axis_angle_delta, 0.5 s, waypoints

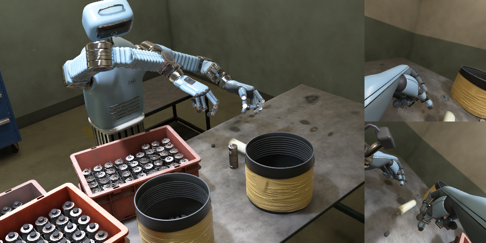R 483 148 987, -2 -1 -100, 93 35 -2, 29, tips 16 67 126, 26 112 128, 7 112 127, -10 63 72, -21 60 63. L 556 320 946, 51 -61 -60, -76 -65 1, 8, tips 17 -66 126, 16 -113 127, 7 -69 81, -9 -63 71, -21 -61 63. Camera 1718 -819 1793, -72 50 -47, 61 79 -10

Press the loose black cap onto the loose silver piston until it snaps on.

right position: -1.2 3.6 -7.9; rotation: 0.75 0.23 0.62 0.2; gripper: 2.9; thumb: 0.0 -0.1 0.0; index: 0.0 0.0 0.0; middle: 0.0 0.0 0.0; ring: 0.0 0.0 0.0; little: 0.1 0.0 0.0
left position: 3.9 2.9 1.8; rotation: -0.30 -0.08 0.95 19.0; thumb: 0.0 0.1 -0.1; index: 0.0 0.0 0.0; middle: 0.0 0.1 0.0; ring: 0.0 0.0 0.0; little: 0.1 0.0 -0.1
